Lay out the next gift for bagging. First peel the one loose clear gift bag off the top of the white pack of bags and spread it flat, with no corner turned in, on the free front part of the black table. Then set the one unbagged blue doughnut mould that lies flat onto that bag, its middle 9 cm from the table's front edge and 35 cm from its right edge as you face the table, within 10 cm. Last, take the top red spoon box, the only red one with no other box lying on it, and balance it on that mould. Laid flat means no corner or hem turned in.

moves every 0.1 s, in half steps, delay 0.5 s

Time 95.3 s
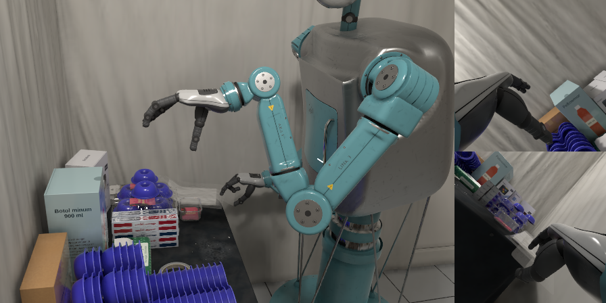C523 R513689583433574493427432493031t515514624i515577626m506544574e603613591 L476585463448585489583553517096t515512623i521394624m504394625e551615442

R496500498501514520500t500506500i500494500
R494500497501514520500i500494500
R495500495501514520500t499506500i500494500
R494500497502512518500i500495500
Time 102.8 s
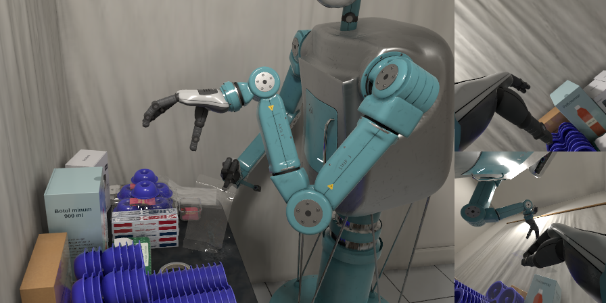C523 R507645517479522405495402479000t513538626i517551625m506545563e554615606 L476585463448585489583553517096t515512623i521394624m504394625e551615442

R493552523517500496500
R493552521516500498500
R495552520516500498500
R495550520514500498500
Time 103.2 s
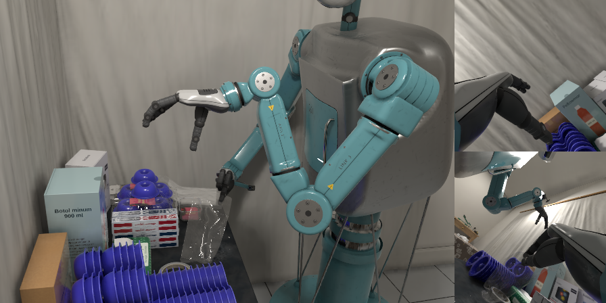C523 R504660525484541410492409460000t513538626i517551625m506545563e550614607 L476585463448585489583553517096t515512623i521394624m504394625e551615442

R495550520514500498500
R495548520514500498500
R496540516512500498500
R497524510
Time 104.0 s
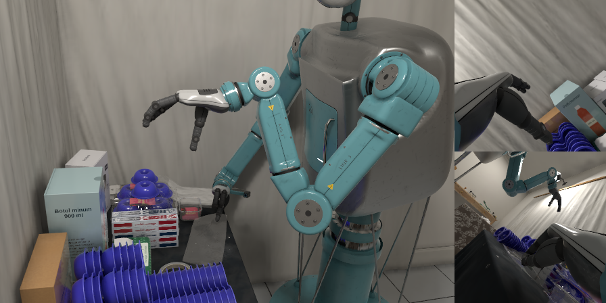C523 R502683535486560421489420441000t513538626i517551625m506545563e545616600 L476585463448585489583553517096t515512623i521394624m504394625e551615442

hold
hold
hold
hold
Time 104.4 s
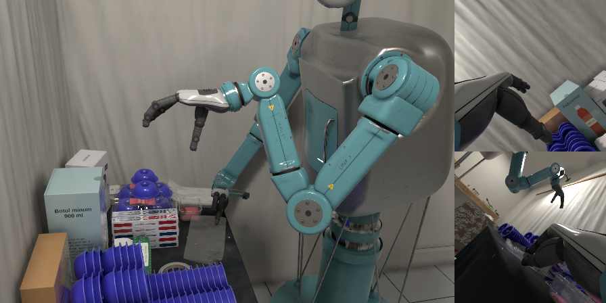C523 R502685536486562423489421439000t513538626i517551625m506545563e544616600 L476585463448585489583553517096t515512623i521394624m504394625e551615442

hold
hold
hold
hold
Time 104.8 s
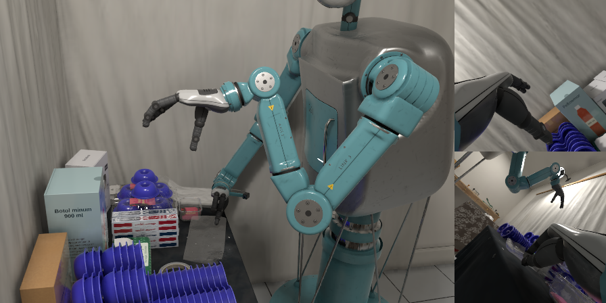C523 R502685536486562423488422439000t513538626i517551625m506545563e544616600 L476585463448585489583553517096t515512623i521394624m504394625e551615442

hold
hold
R500500500500498500500 L502504502
R500498500502492500500t504528489i504477489 L509520511501500496500t500494501i500506501m500506500e502500482
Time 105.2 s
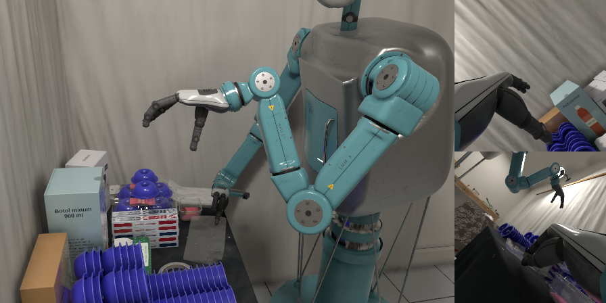C523 R502685536486562423488422439000t513538626i517551625m506545563e544616600 L476585463448585489583553517096t515512623i521394624m504394625e551615442

R500496498502484500500t506537483i506469482 L517540522501502490500t500489501i500511501m500512500e511504479
R498496498504478501500i506468482 L524562531502504486500t500491502i500506502m500505500e529516496
R498498498506476499500 L529576540504504484500t500498500i500501500e543524511
R500502498506478499500 L533584544504504482500t500498500i500503500m500503500e546526516
R500504498504484499500 L535584545505504480500t500490501i500506500m500505500e546522516
R500504498502490500500t514528487 L535586545503504480500t500499500i500495499m500502500e546520516
Rt514525489i504482488 L535586545502504482500t500501500i500497499m500501500e546518516
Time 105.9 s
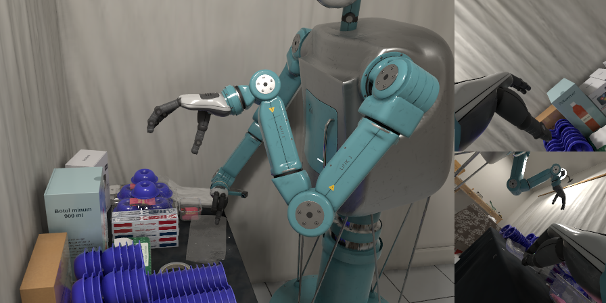C523 R502684535492563423494422438000t512540626i517551626m506545563e540615598 L479591467452587490586549517086t515504624i521403626m504402625e555617440

L534586547504504482500t500499500i500501500m500502500e544516516
L535586545504504482500t500484500i500513501m500507500e540514515
L533588544504504482500t500501499i500495498m500501500e539510513
L529590542504504482500i500495497m500498500
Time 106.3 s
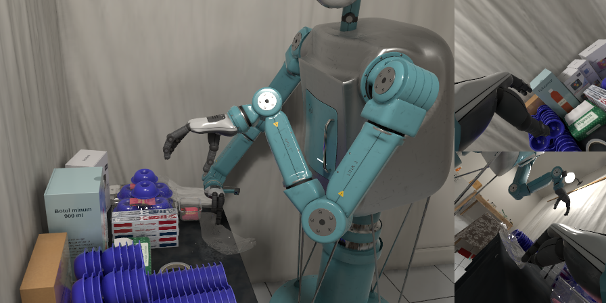C523 R503685535503565424502424435000t504551621i519538620m506546563e535615595 L486609476464593494592537515077t515498625i521406627m504405625e565622443

L527592542502504482500i500496498
L525594539502506482500
L522594537502506484500
L518594533504504486500e513502508
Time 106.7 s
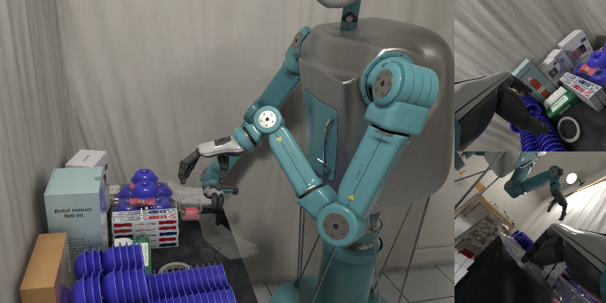C523 R503685535504566425503424435000t503552621i519537620m506547563e535615595 L494628486476597496596524514067t515492625i521411628m504409625e574625446

L514592532503504488500e507502507
L511586528501504490500e505500509
L509566521501504492500
L506546513501502494500
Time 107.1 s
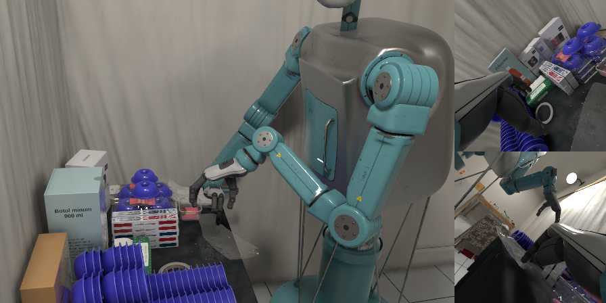C523 R503685535504566425503424435000t503552621i519537620m506547563e535615595 L500648495489599498599511510080t515500624i521406626m504406625e580626449

L503524506
hold
hold
hold
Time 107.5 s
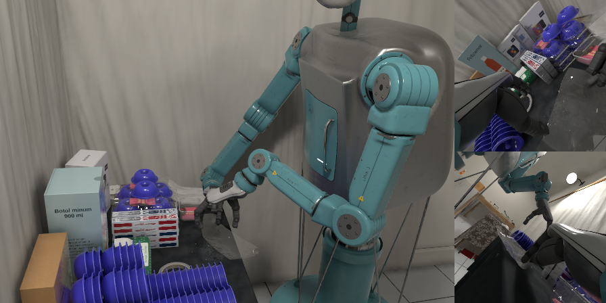C523 R503685535504566425503424435000t503552621i519537620m506547563e535615594 L504667501498600499600502508080t515501624i521406626m504406625e581626451

L500500500
hold
hold
hold
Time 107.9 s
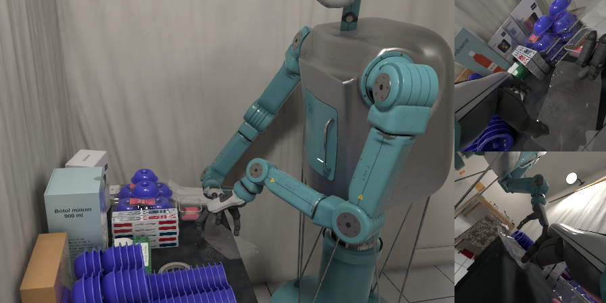C523 R503685535504566425503424435000t503552621i519537620m506547563e535615594 L505672502500600500600500507080t515501624i521406626m504406625e581626452

hold
hold
hold
hold
